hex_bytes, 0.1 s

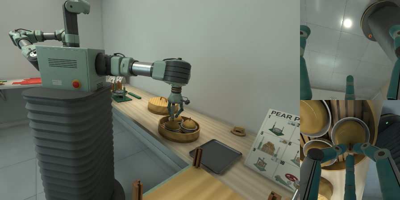R 165 358 824, 0 100 0, -99 0 -12, 16, tips 0 -16 147, 14 8 147, -14 8 147. L -640 140 1191, 0 100 0, 99 0 -15, 142, tips 0 82 147, 71 -41 147, -71 -41 147. Base. Camera 490, 2 30 95, 100 -5 0

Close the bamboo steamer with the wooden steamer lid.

7347EA7857FE81B7C5C3280078D80085A8338007A6840800800800800800800800000800800800800800800800800800800800800
